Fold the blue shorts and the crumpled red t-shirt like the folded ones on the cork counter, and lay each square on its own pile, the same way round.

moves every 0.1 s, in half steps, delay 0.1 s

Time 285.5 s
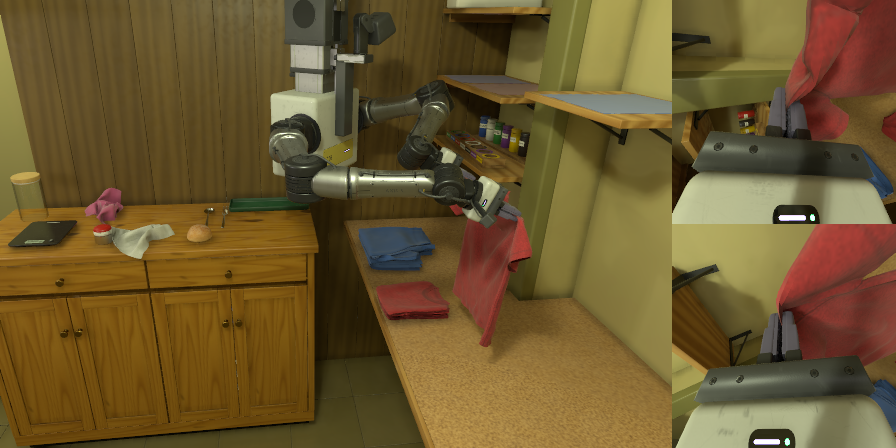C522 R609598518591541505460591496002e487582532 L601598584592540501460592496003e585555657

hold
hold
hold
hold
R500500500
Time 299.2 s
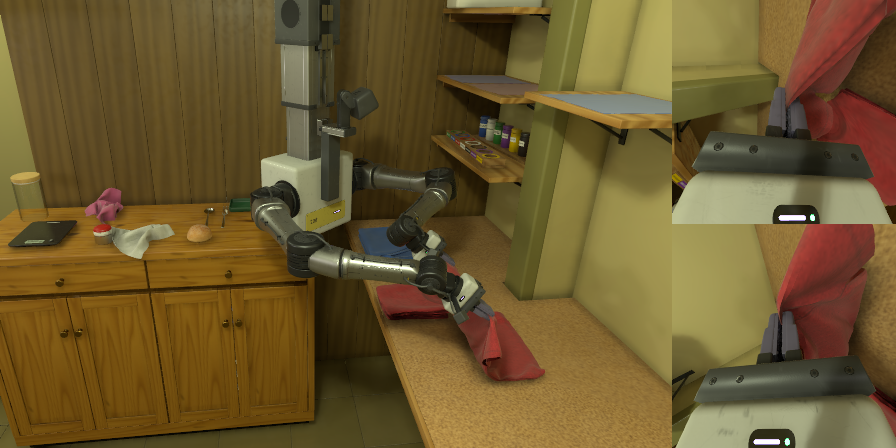C522 R602663514583556494444583496002e486637543 L593663580583555494444583496003e596625653

R541498525498494499500e542504518 L528498520500494500500 B498497485
R534500522500494500500e533502516 L522500521500494500500 B498497488
R526502516500496500500 L517502517 B498498490
R519500511500498500500 L513500512500498500500 B499499493
R513500509 L508500506 B500499496
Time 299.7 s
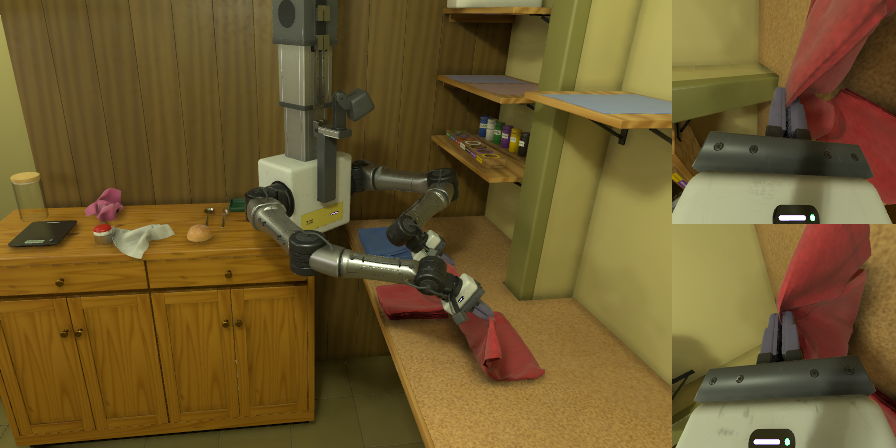C522 R601663513583555494444583496002e487638547 L593663580583555494444583496003e597625652

R506498502
L500500500
hold
hold
hold
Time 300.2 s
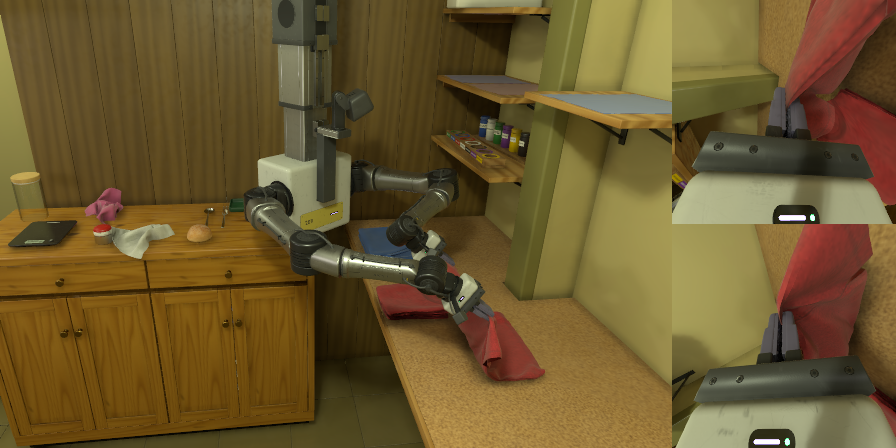C522 R602663514583555493444583496002e488638548 L593663580583555493444583496003e597625651

hold
hold
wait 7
R490512497500498503500 L490512497499500502500e491494491
R478524496502494504500 L476524495499502504500e487488488
R466534495504492505500 L466532495499502504500e483488486
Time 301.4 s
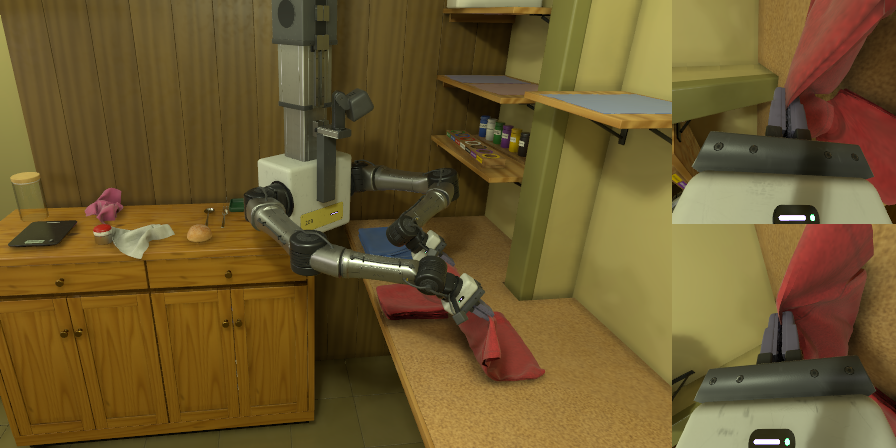C522 R601664513583556494444583496002e487639547 L592664580583555493444583495003e597624651

R462538495504492505500 L464538496499502504500e478490479
R459542495504492505500 L460542494498502506500e471486475
R457542494502494504500 L457544494498500506500e465480473
R454548492503494507500 L455546495499500504500e465488473
R453548493503492507500 L455546495499502504500e473514473
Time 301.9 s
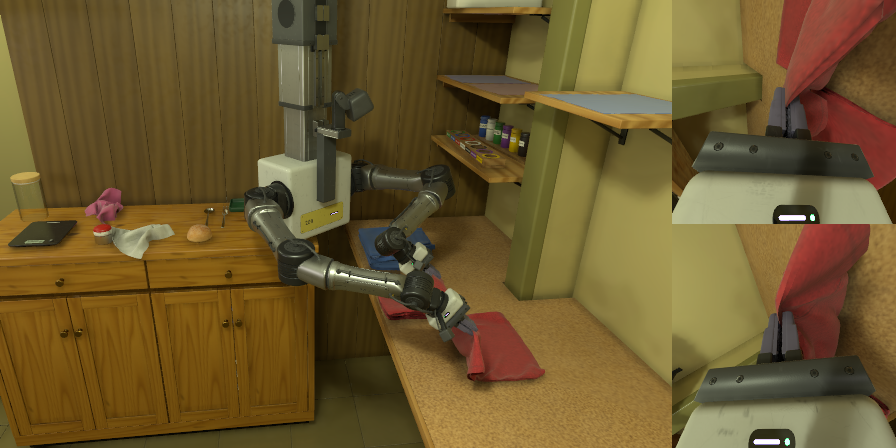C522 R591674512580559501441580494002e479644544 L582675578580559491441580495003e590621645

R453548493504492505500 L455548495498502506500e479526478
R454548492504494505500 L455548495500502507500
R455546495504494505500 L455546495
R457544494502492504500 L457544494499500504500
R457544494502492504500 L457544494499500504500
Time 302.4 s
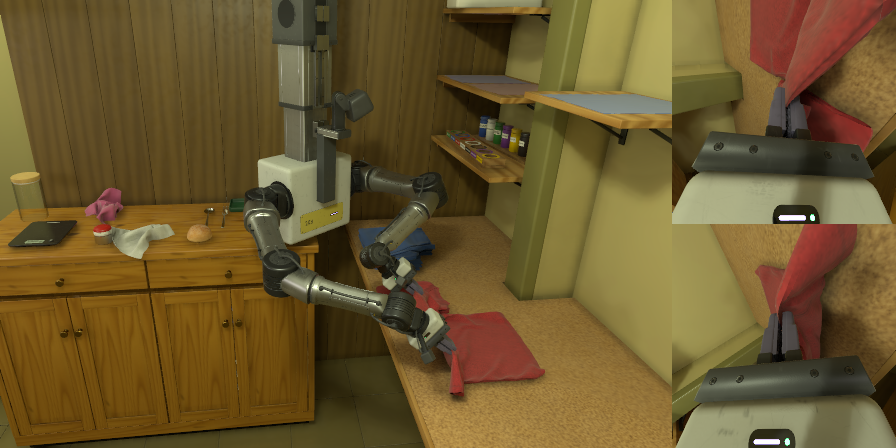C522 R578687510577563508437577493002e469651541 L570687577578562490437578496003e583627638

R459544495504494505500 L457542494
R456544493503494502500 L455544495499502502500
R453546493503494502500e470516498 L455546495
R455546495503494502500 L455546495500500503500
R457542494503494502500 L456544496
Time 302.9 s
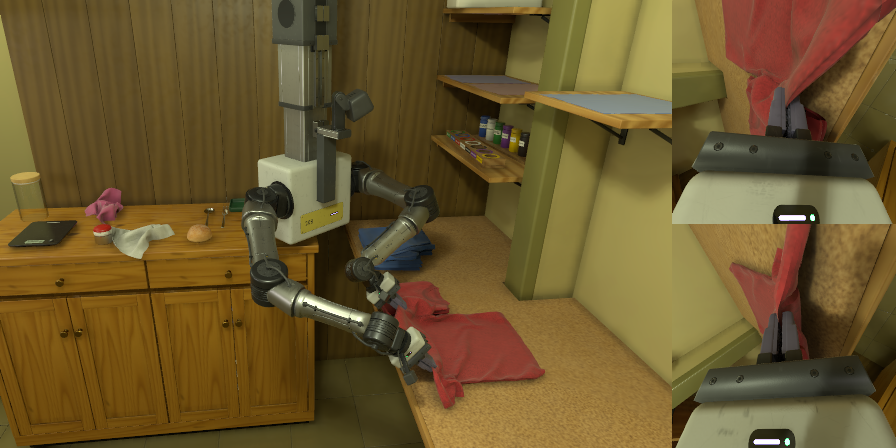C522 R566700508574565515435576491002e461658540 L558699575576564489435576495003e576636632

R460540494505494503500 L461540496500500503500
R465536497503494502500 L465534497
R472530497503494502500 L471528496499500502500
R480520498503494502500 L480522498499500502500
R490510497 L488510499
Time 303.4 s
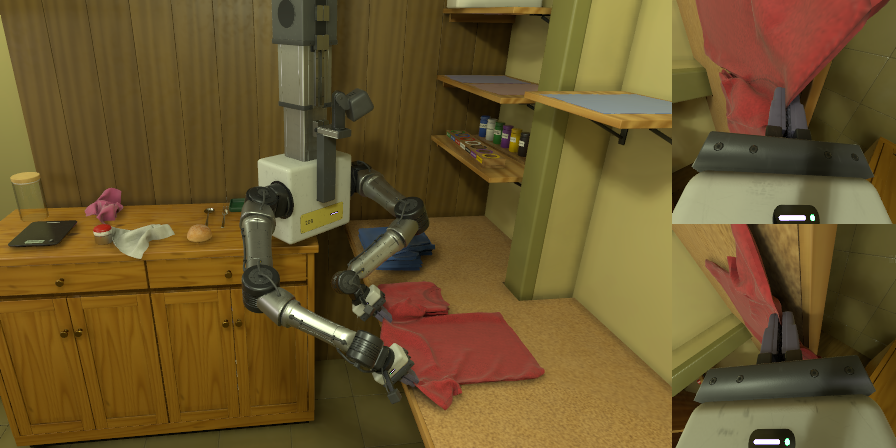C522 R556710507572566521434575490002e456663541 L548710574575565490434575495003e568645628

hold
L500500500
hold
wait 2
R497502498
R496502495 L500502497
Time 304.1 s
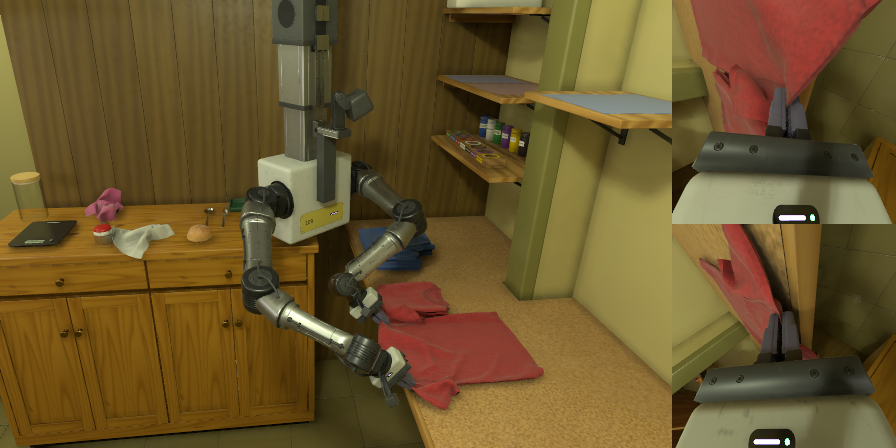C522 R555711507571566523434575489002e456664541 L546711573575566489434575495003e567646628

R496504492 L500504497
R496504492 L500504497
R496504492 L500502497
R496502495500498500510 L500500497500500500507e497496498
R500498497500498500507 L501498498e498492499
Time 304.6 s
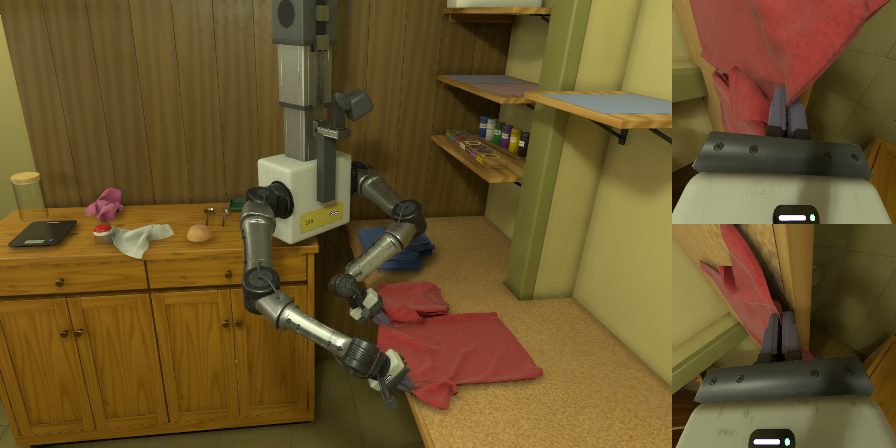C522 R554712505572566523434575489002e456664541 L547712573575566489434575495003e566647628

R503496500500500500517 L501494498499500502517
R503492500 L504492498
R503494500499500502510 L504494498500500500507
L503496500
R502500501
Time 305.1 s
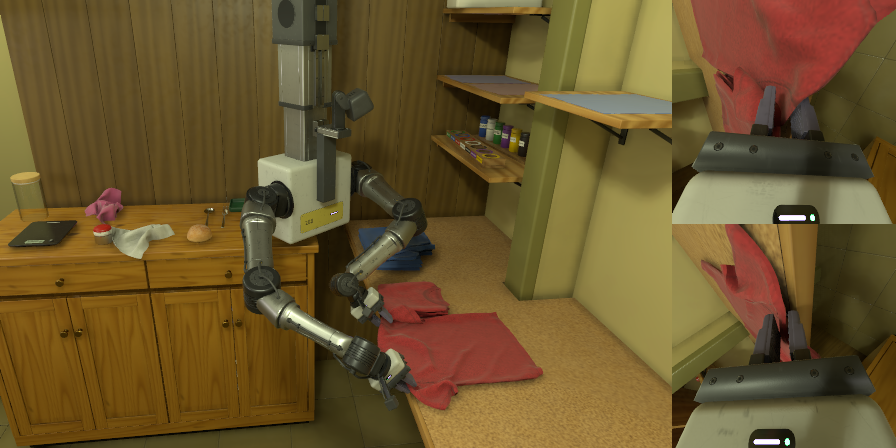C522 R554711505571566523434574489018e457664541 L547710572574566489433574495023e567645628

hold
hold
hold
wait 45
R496500499 L496500499
R490500497500500500503 L488500499
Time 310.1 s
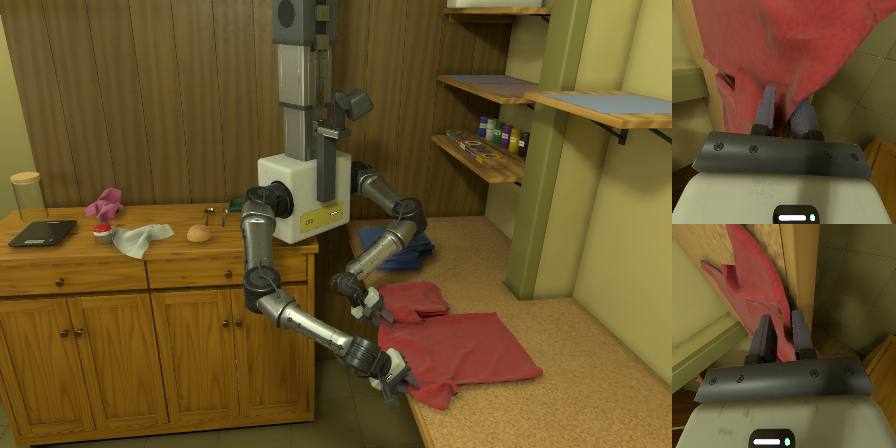C522 R554711505571567523434574488022e457664541 L547710572574566489433574495023e567645628

R482500497 L480500498
R477500498 L475500497500500500503
R472500497 L474500496
R472500497 L475500494
R478498496 L476500495
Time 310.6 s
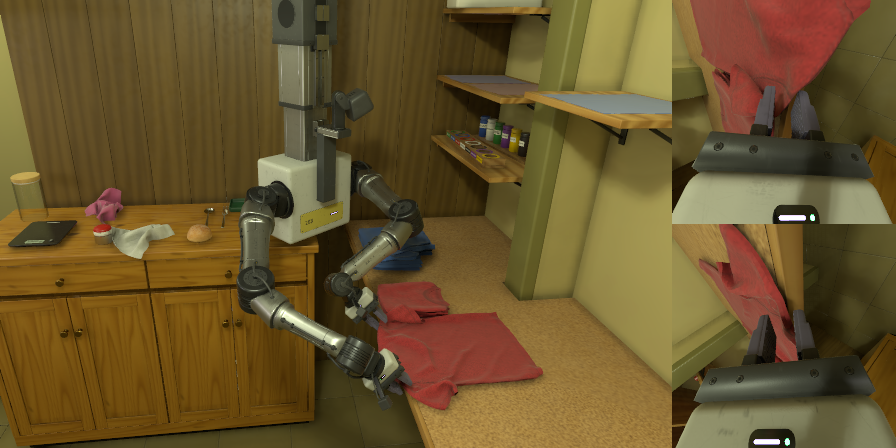C522 R550711504571567523434574488025e452664541 L542710572574566489433574495026e563646626

R484498496500502500504 L480500498499500502503
R488494496497504505500 L486496499495494506500
R492488494491506509500e490474490 L490488500489488512503
R495476489490508510500 L492476501487486515500
R495468487489508512505 L493468503487486515503
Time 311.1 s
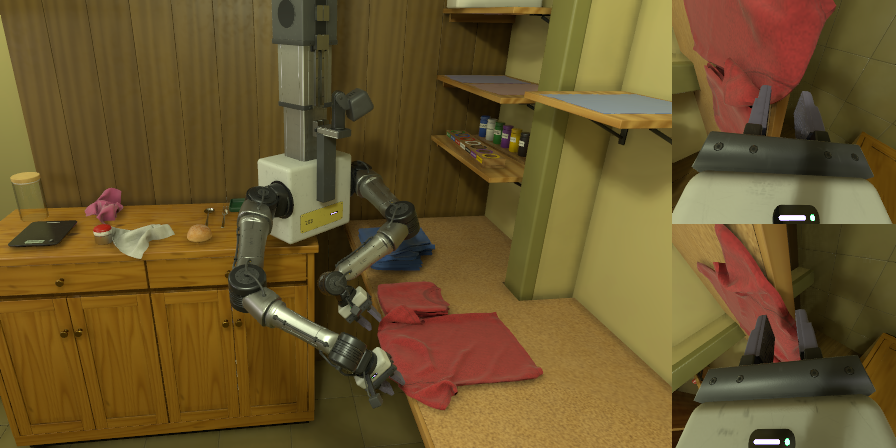C522 R545709503569570519431572488029e447661540 L537709571572569490430571489032e561647626

R496462485489508512500 L493462503487486515500e521480508
R496460485489508512503 L492460504487486515503e520478507
R497458483489508512500 L495460504487484515500
R498462486489508512503 L495462504487484515503
R498468489490508510500 L495468504487486515500
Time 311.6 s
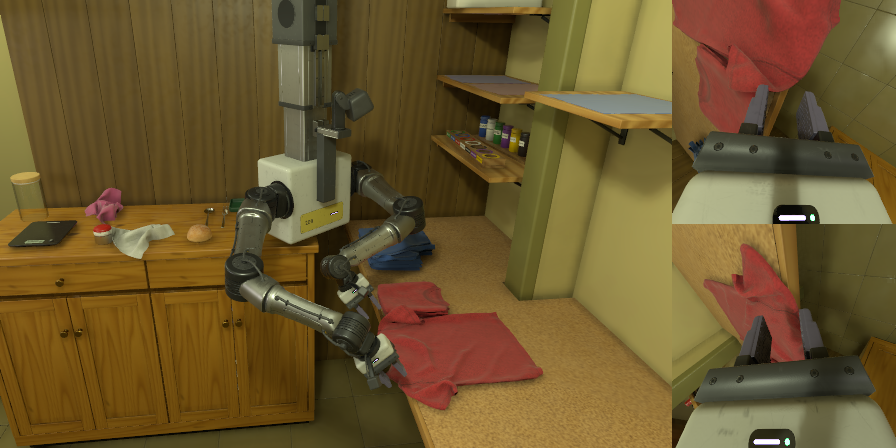C522 R544699499562578506423563487037e446651538 L535699572563577489424558471038e567642628

R497478490490506510500 L496478502487488515500
R499488494493504507500 L497490500491492509500
hold
hold
hold
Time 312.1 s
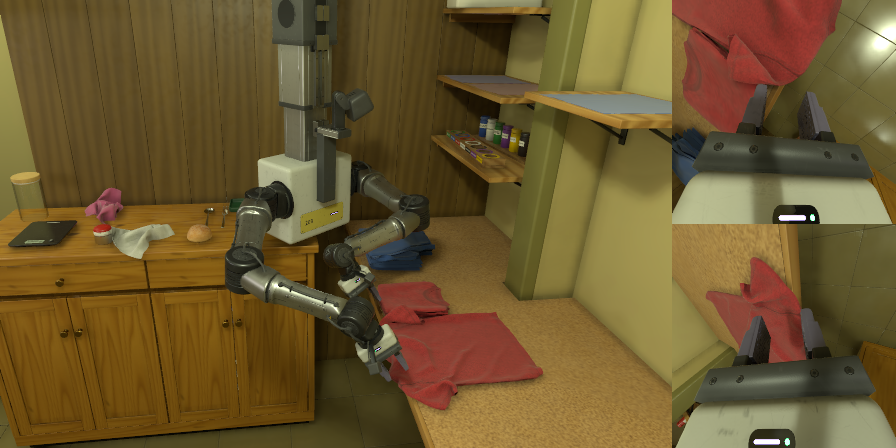C522 R544694497557582497418556486040e446646537 L534694572556582487422547459041e570642629

L500500500
hold
hold
R500500503
hold
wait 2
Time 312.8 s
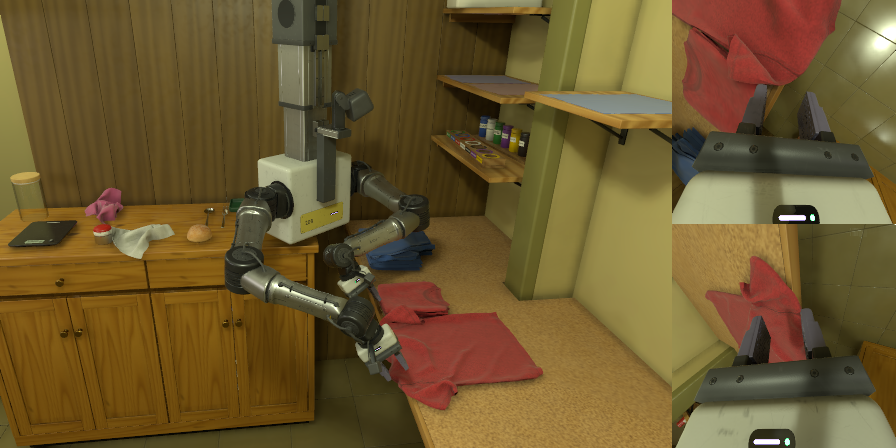C522 R544694497557582497418556486040e446646537 L534694572556582487422547459041e570642629

Le500510500
Le505538506
Le504556508
Le498558506
R500502500 L500500500500500500500e496564509
Le494552508
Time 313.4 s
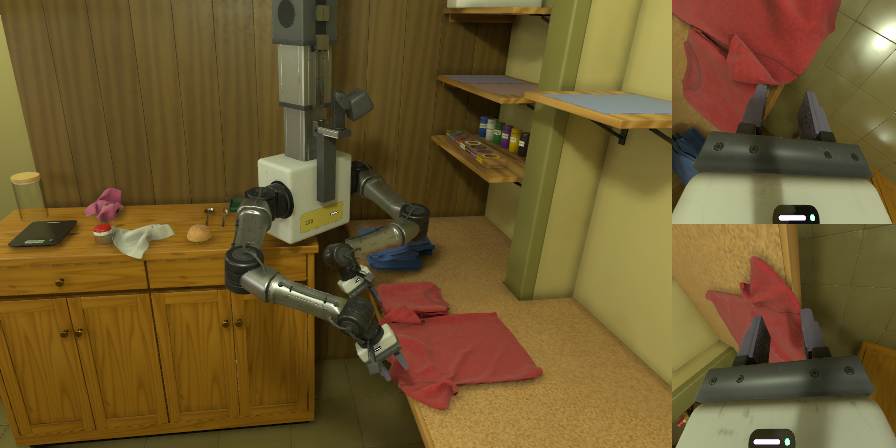C522 R544694497557582497418556486040e446647537 L534694572556582487422547459041e571652631

hold
hold
L500500500
hold
hold
R494502495506514502500 L504498508500500503500e512492504
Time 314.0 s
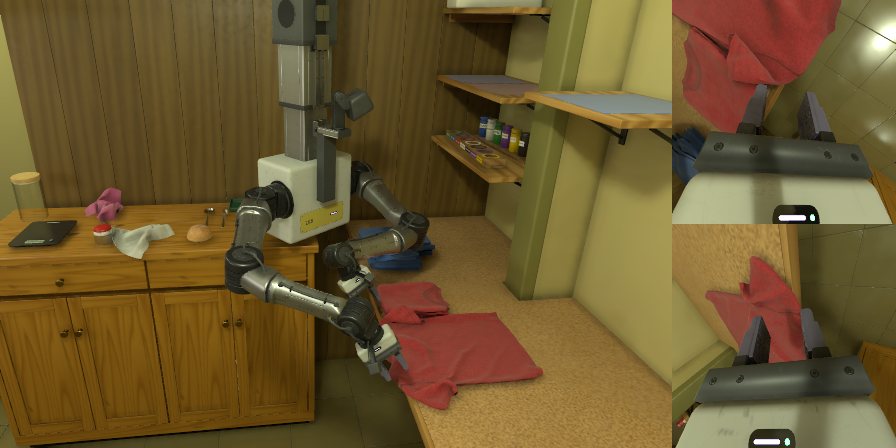C522 R544694497557582497418556486040e446646537 L534694572556582487422547459041e570658632

R486502492509526504500 L509498514500502507500e523490509
R481502492510530507500 L513498519501502508500e529490514
R480502490511532508503 L512498524501502508500e531488515
R478504486511532508500 L516496526501502508500e534482517
R475504487513532507500 L517494527501502508500e537470517
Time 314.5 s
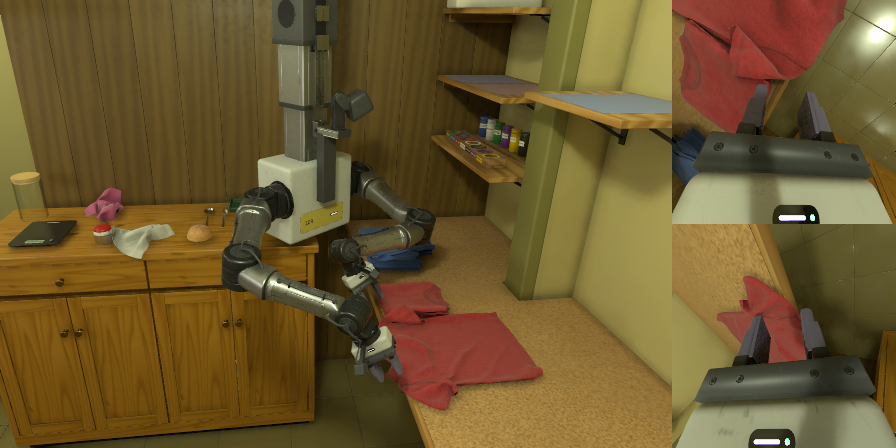C522 R540695495551586491415552512040e445645537 L537693577550585487418542460041e576656634

R475504487513532507500e494486498 L519496528500502507500e538468520
R472506487511532508500 L519496531500502507500e540468524
R471504486510530507500 L521494532501502508500e538460522
R469506485510530507500 L523496534501502508500e537460524
R469504485511532508500 L522494535501502508500e538466530
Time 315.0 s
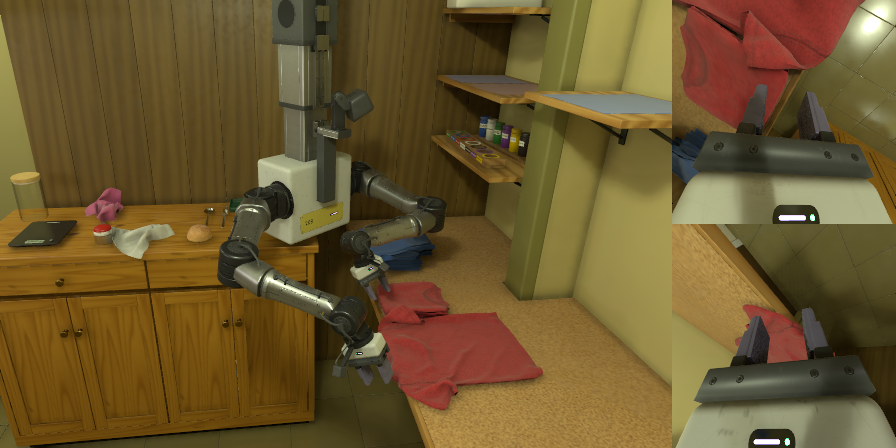C522 R532697491542590486420544542043e443642537 L542692585544589486415536462041e586647640

R469502485511532508503 L522492535501502508500e538464530
R469508485511530508500 L523496536501502508500e535476533
R466508485513532507500 L524496539501500508500e539494538
R469502485511532505500 L522492538500500510500e536496538
R466508485511532508500 L522498535501502508500
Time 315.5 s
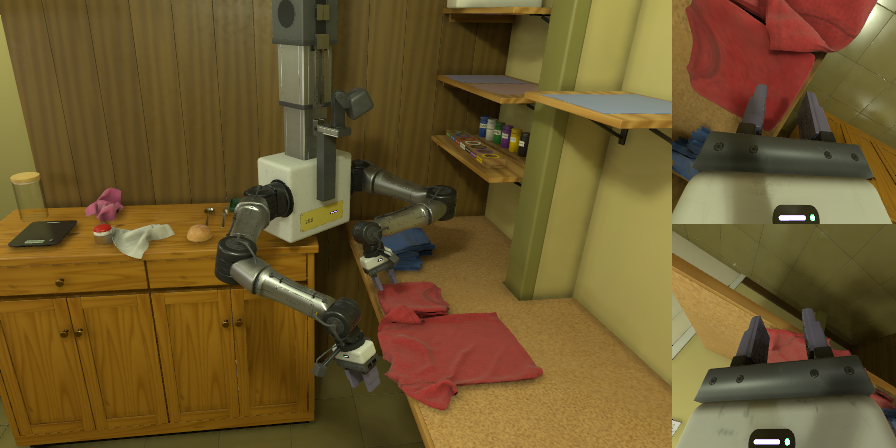C522 R523698487532594486435533568044e441639537 L548691596536592486412529464041e596640649

R468502487511530508500 L522492535501502508500
R469504485511530508500 L523494534501502508500
R471504486510532507500 L520496534501502508500
R472504487510532507500 L520496534501502508500
R473504490511532508500 L519496531501502508500
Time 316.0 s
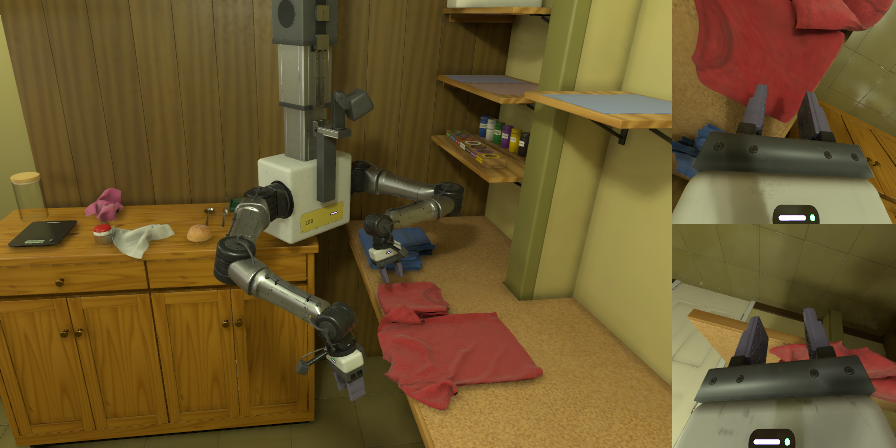C522 R515699483521597487456521587046e441640537 L554689605528595486409522466041e605640660

R475504490513530507503 L517496527500502507500
R478504489513530507500 L516496526500502507500
R477504491511532508500 L514496525501502508500
R480502493510532507500 L512496521501502508500
R485502494510532507500 L512498518501502508500
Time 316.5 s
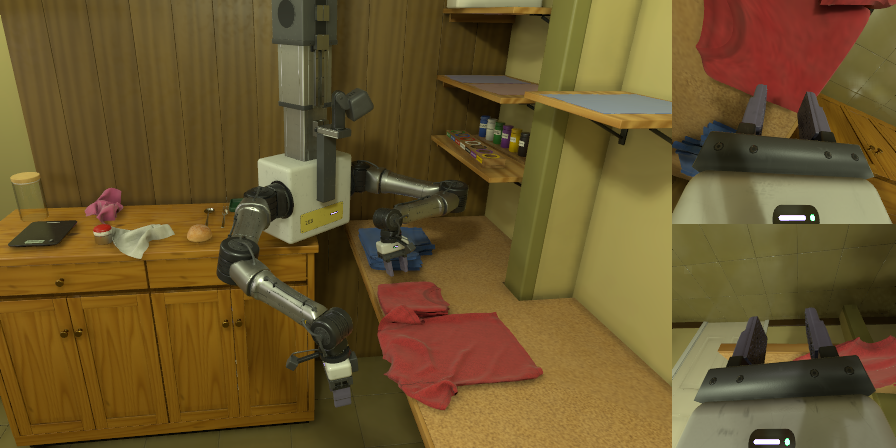C522 R508700481511599494483508598049e443640537 L558688613521597486407515468041e611641670

R486502495511532508500 L509498514501502508500
R490502497511528508500e523494499 L506498512500502507500
R494500498506518505500
R498498499
hold
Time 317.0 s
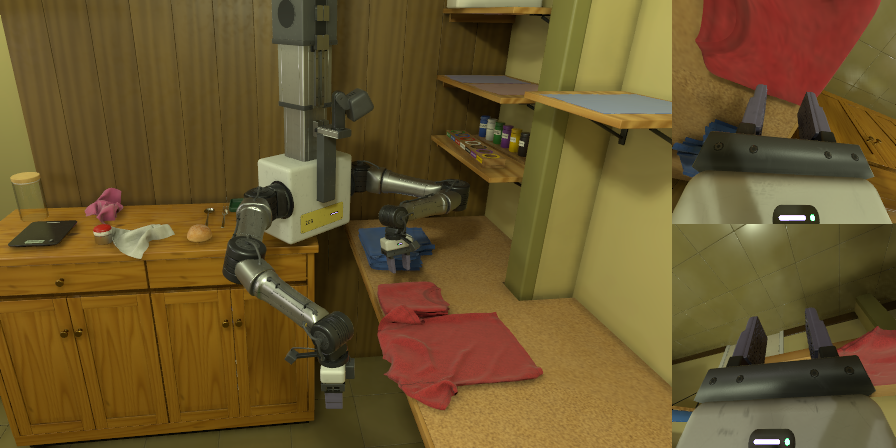C522 R506700480505600500506500600049e447639537 L560687616515598485405510469041e614642676

L500500500
hold
Le500526503
Le498554503
Le491562499
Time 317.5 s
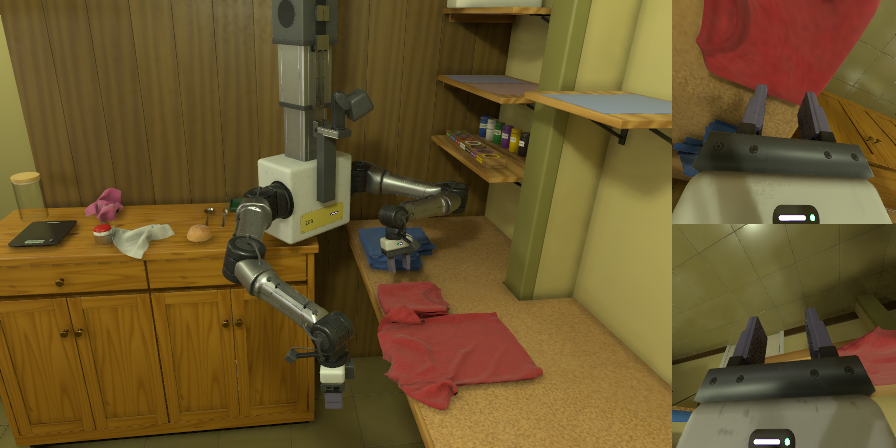C522 R506700480505600500506500600049e447639537 L560687616515598485405510469041e614644676

Le488566499
Le486568499
Le481564496
Le485546497
hold
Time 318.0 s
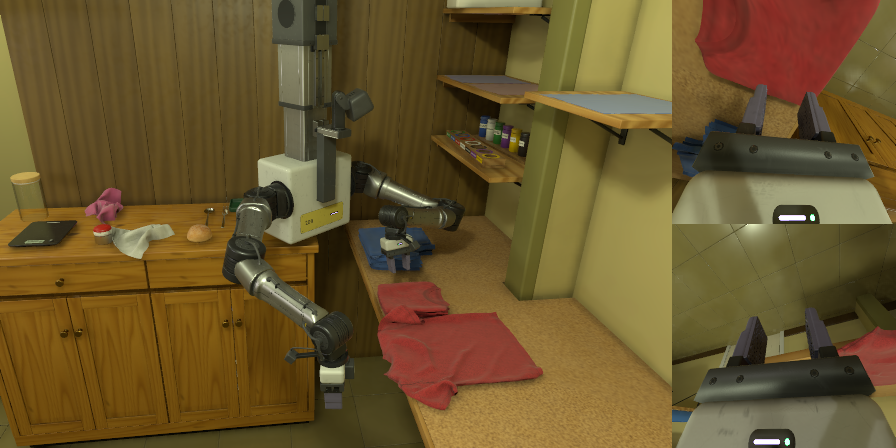C522 R506700480505600500506500600049e447639537 L560687616515598486405510469041e611662676

hold
R502500501 L502500501
B503504505
B510515517
B520527532
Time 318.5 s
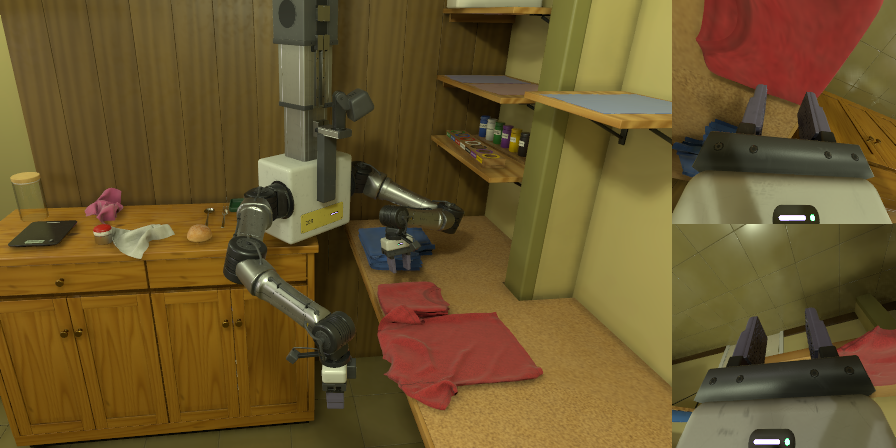C522 R508700480505600500505500600049e448639537 L561688617515598486406510468041e611664677

B529536544
B533539549
B532535545
R493502500500500500500 B525526535
B514514520
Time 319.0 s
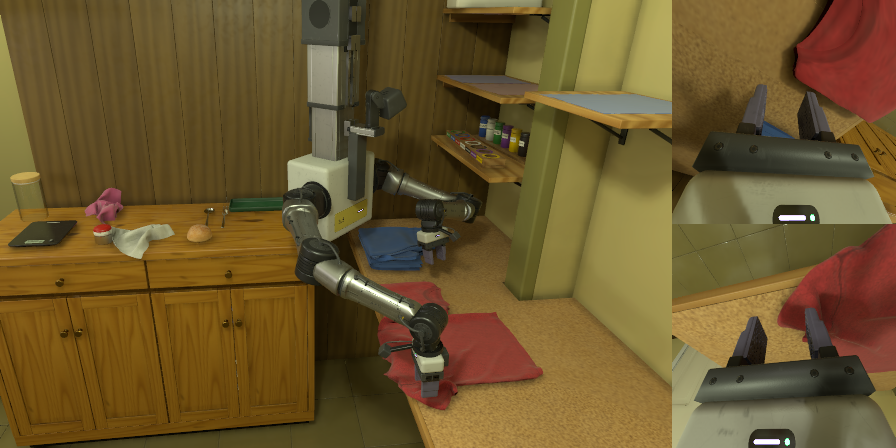C522 R566700491505600501489500599049e493639537 L596687634518598488412510453041e632664700

hold
hold
hold
hold
hold
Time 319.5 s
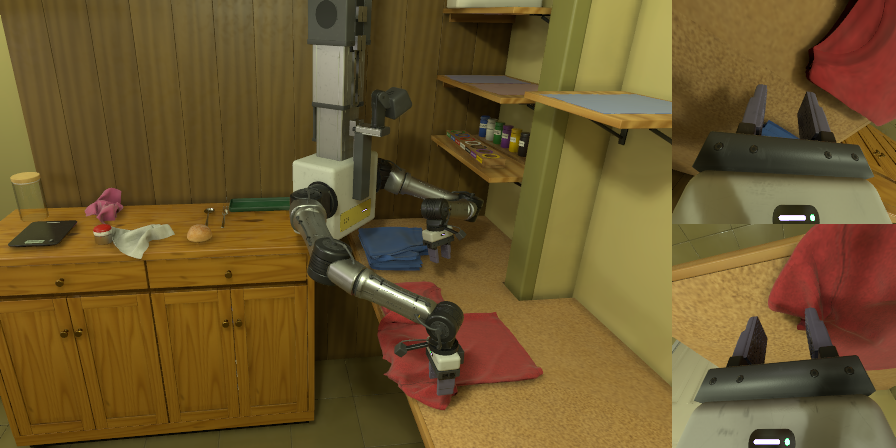C522 R571700492505600501487500599049e502639537 L598688636518598489413510452041e636664705

hold
L498500499
hold
hold
R502510494503500502500
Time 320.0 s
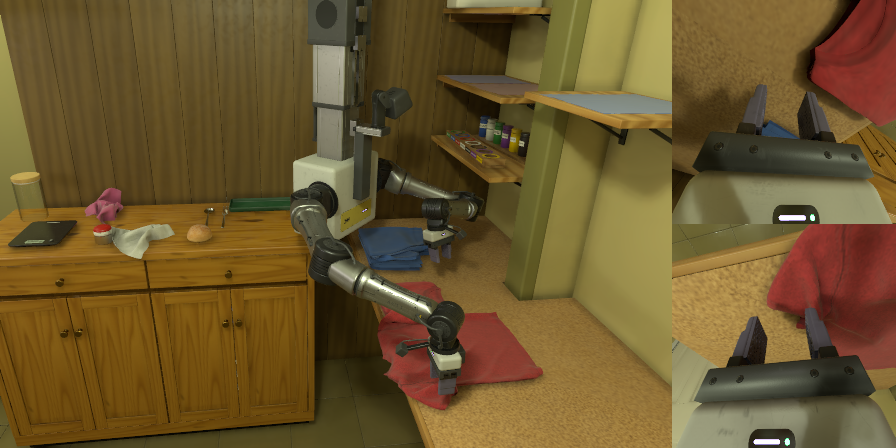C522 R571700492505600501487500599049e502639537 L599687636518598489413510452041e636664705

R502522487506500505500
R503530482508500506500
R503532482508500506500
R501534486508500506500
R501532488506500505500
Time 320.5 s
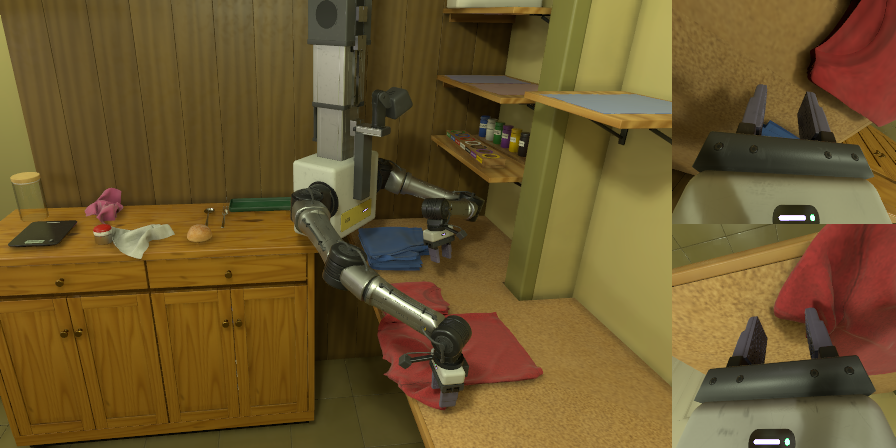C522 R572707489501600507487493599049e512644540 L599687636518598489413510452041e636664705

R502526494
R501524498502500501500
R498522499
R500520500
R500514500
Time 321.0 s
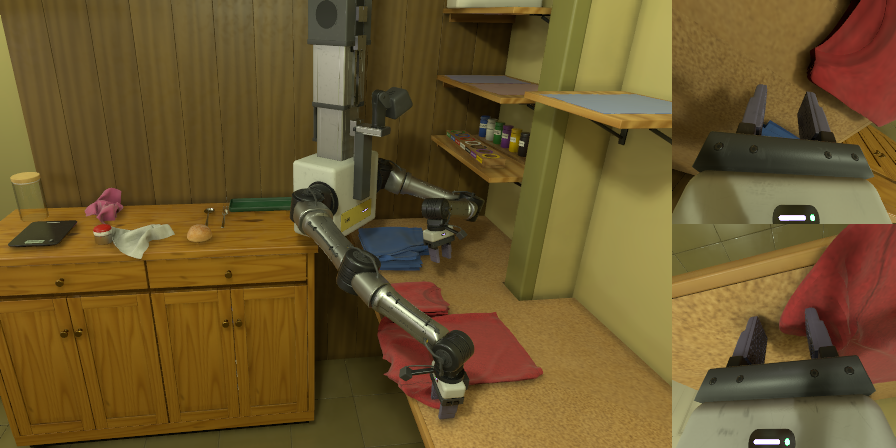C522 R572714488499599510487490599049e521651544 L599687636518598489413510452041e636664705

R500510500
hold
R499506502500500500497
hold
R499506504503500500491
R497506508
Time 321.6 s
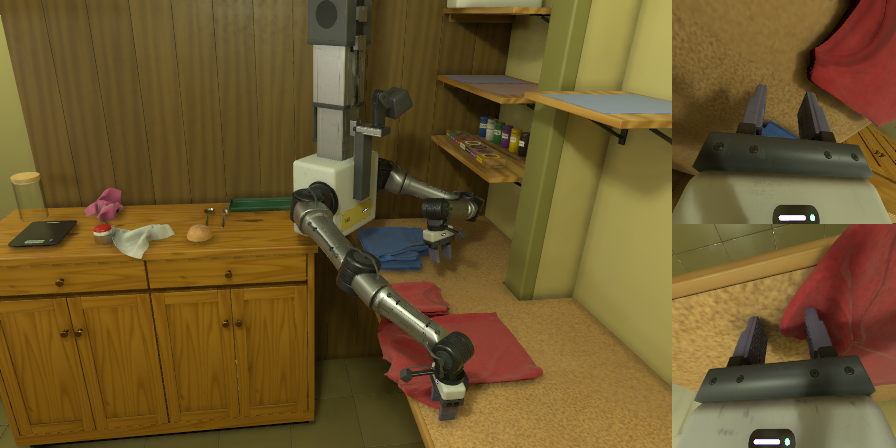C522 R572715488499600510487490599048e521652544 L599687636518598489413510452041e636664705

R497506510504500501490
R499506512506500502500
R499506512506500502495
R501506513
R498506513506500499494
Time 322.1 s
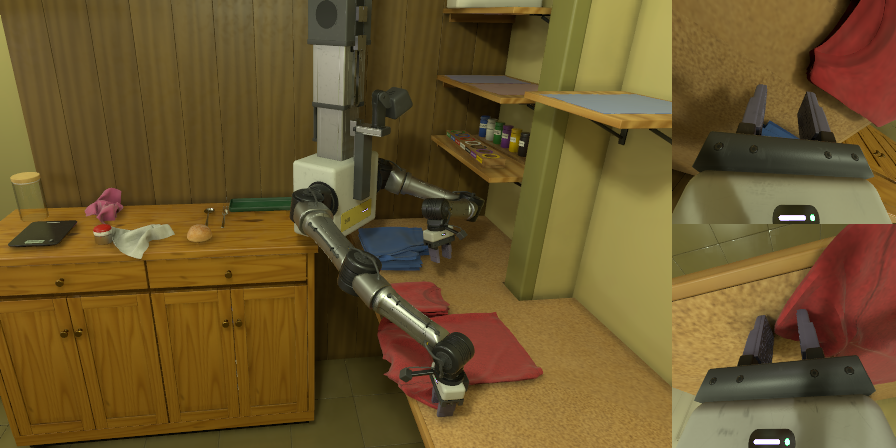C522 R572715488498599512487488598031e521652545 L599687636518598489413510452041e636664705

R498506513507500500500
R499506512509500501493
R499506512510500503500
R498506513509500501495
R498506513507500500500
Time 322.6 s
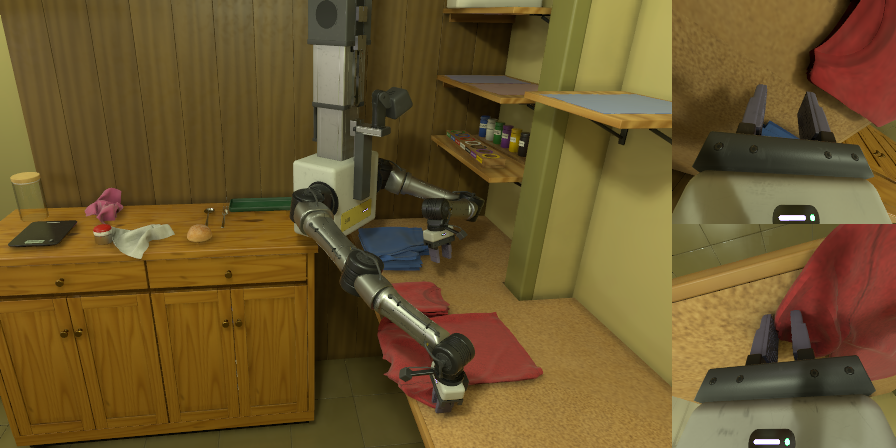C522 R572715490498598517487482598019e525653546 L599687636518598489413510452041e636664705

R498506513504500501493
R498504513
R497502510
R499502509500500500495
hold
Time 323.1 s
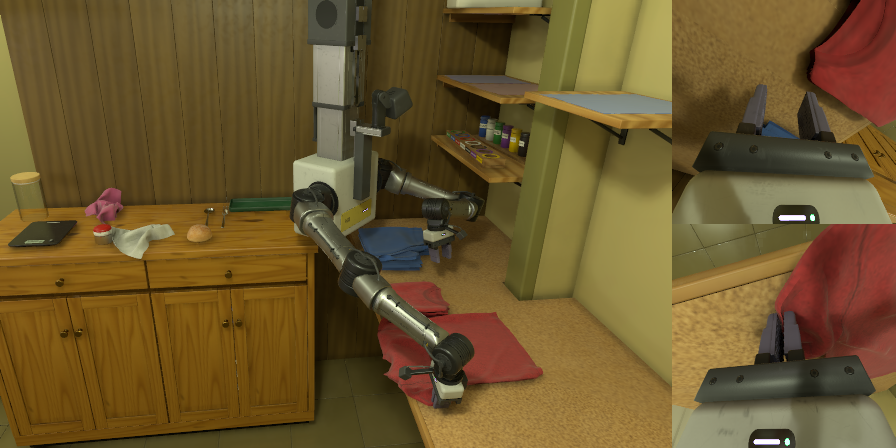C522 R571715492497598520488480597006e521653545 L599687636518598489413510452041e636664705

hold
hold
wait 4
R500498503
R499492504
R498482506498500499500
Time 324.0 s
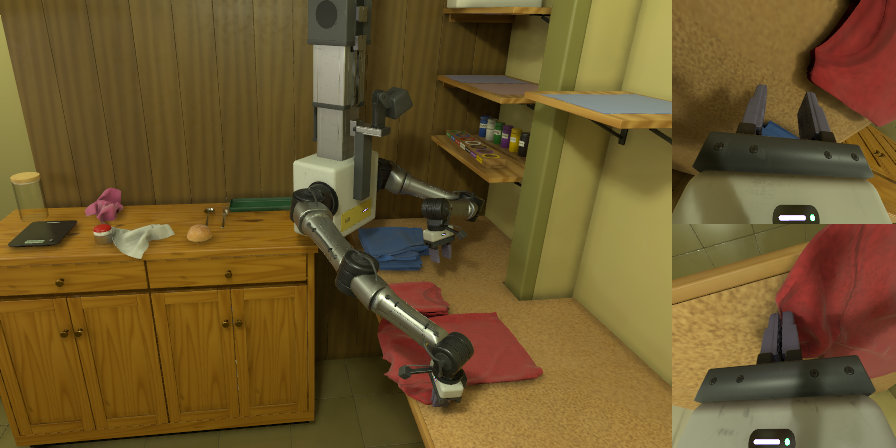C522 R571715493497598520488480597002e520652544 L599687636518598489413510452041e636664705

R495472506
R494466508498500499500e466466483
R497464510497500500500e471468486
R497466510
R497474508498500499500
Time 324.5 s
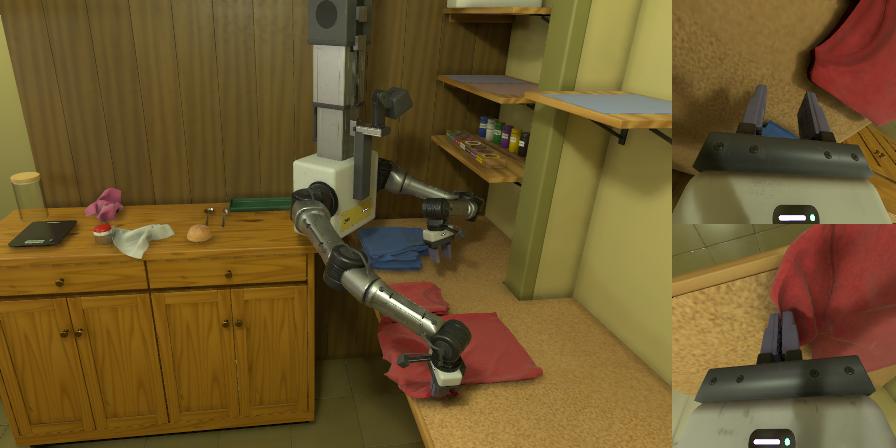C522 R570707495498598518487482598002e512645540 L599687636518598489413510452041e636664705

R498482503
hold
hold
hold
hold
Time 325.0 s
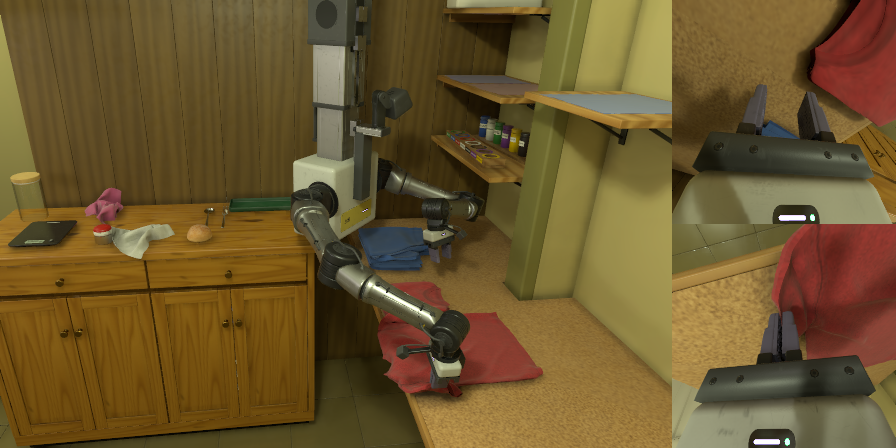C522 R570703496498598517487482598002e508643539 L599687636518598489413510452041e636664705

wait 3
R500500497
hold
R500500500
hold
hold
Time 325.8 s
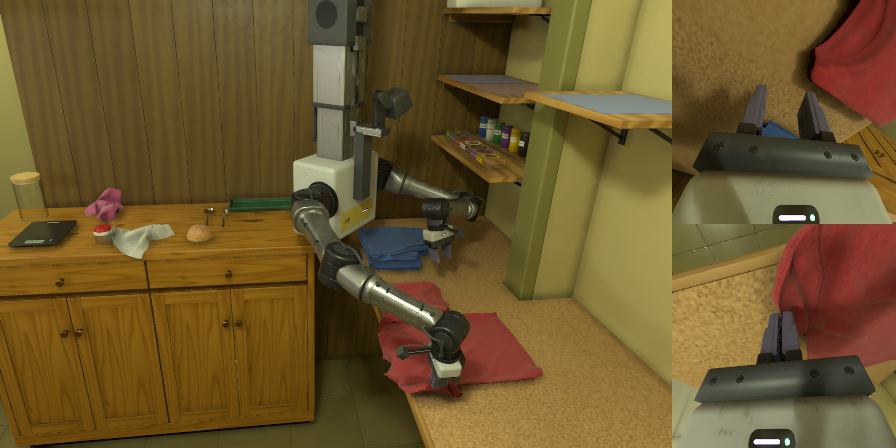C522 R570703496498598517487482598002e509643539 L599687636518598489413510452041e636664705

R497488508497500500500
R496478516493500500500
R495470521491500499500
R494468525493500500500
R495468528493500500500
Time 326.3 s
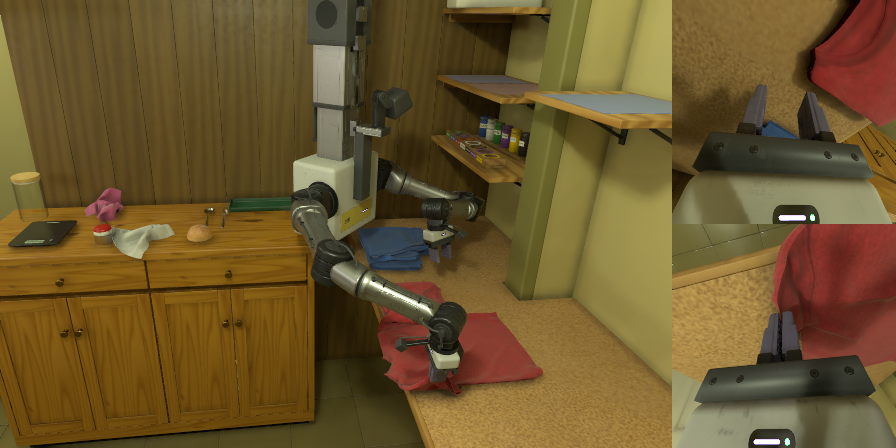C522 R569700499498599513487487598002e502640537 L599687636518598489413510452041e636664705

R495472531493500500500
R494476533491500499500
R493482534491500499500
R493484537491500499500e470480498
R493486537491500499500
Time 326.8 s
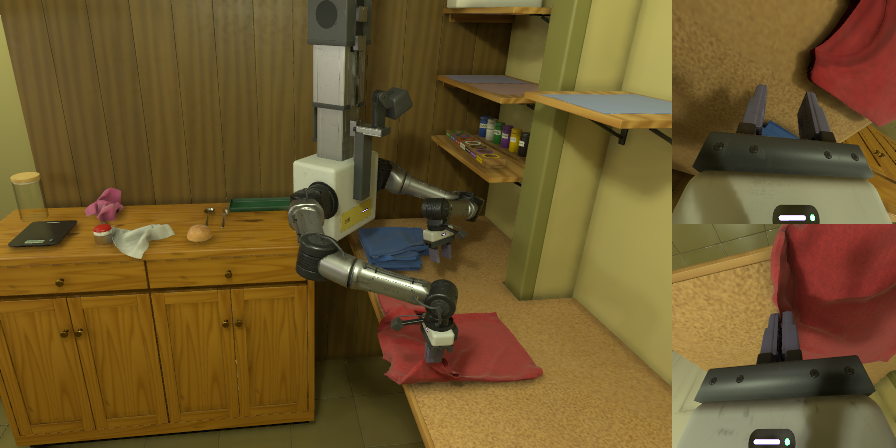C522 R567692508499600505487495599002e493635536 L599687636518598489413510452041e636664705

R492488539490500497500
R494492540488500499500
R492500541488500499500
R494506543487500498500
R493512544487500498500
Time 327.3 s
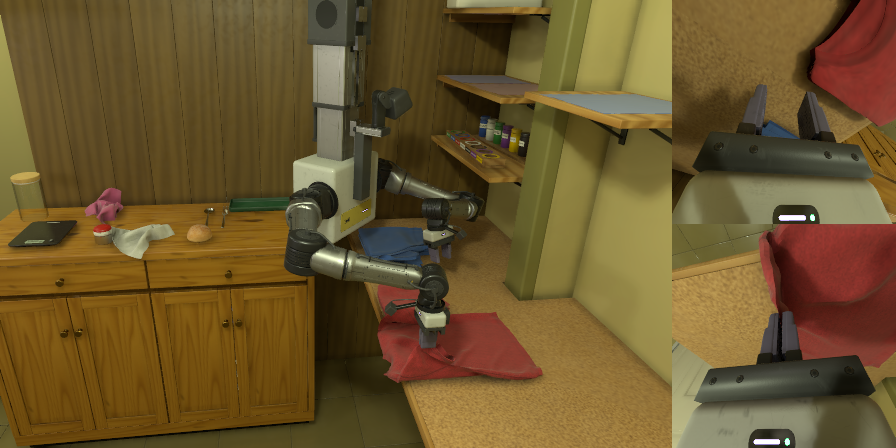C522 R565690518501600494487506599002e486632535 L599687636518598489413510452041e636664705

R493516544486500499500
R494520543484500498500
R494522540484500498500
R493524537487500498500
R494528535488500499500
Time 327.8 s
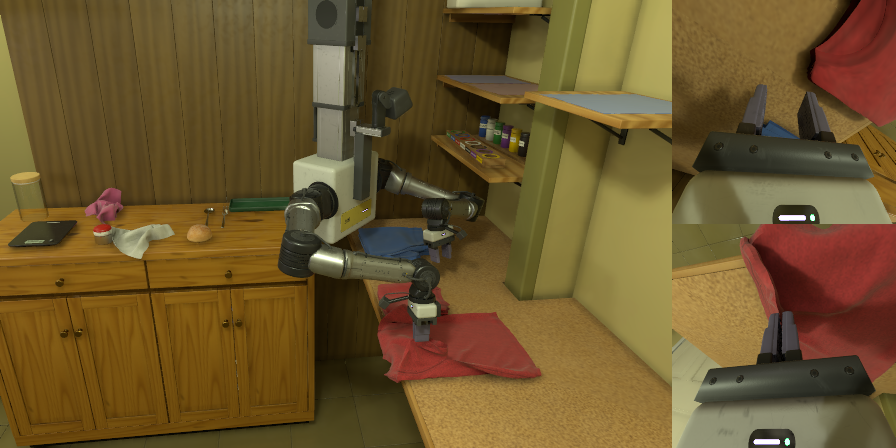C522 R564695530503598480488520597002e482633535 L599687636518598489413510452041e636664705

R495534534490500500500
R495536534488500499500e510506500
R495536531488500499500
R496532526488500499500
R498528520490500497500
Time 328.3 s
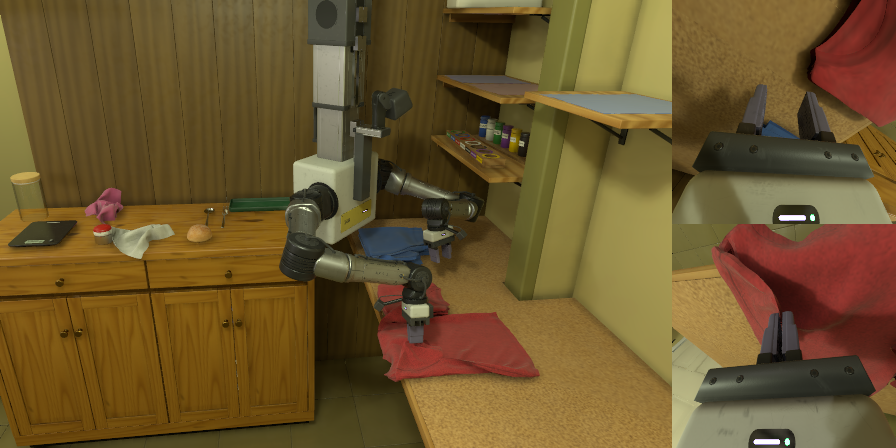C522 R562703539504595470488531594002e484636535 L599687636518598489413510452041e636665705

R498520516490498497500
R499510509
hold
hold
hold
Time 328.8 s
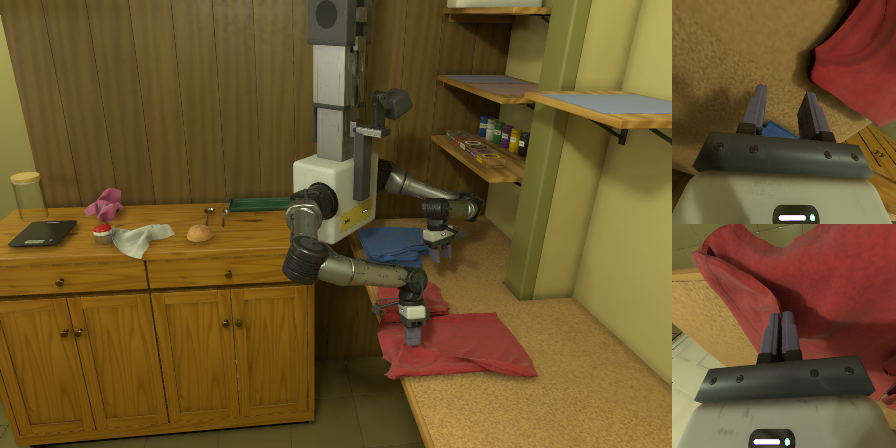C522 R562708543505593463488537592002e486638535 L599687636518598489413510452041e636664705

hold
R499502504497502500500
R499506509
R498508513496500499500
R498508516
R498510516496500499500
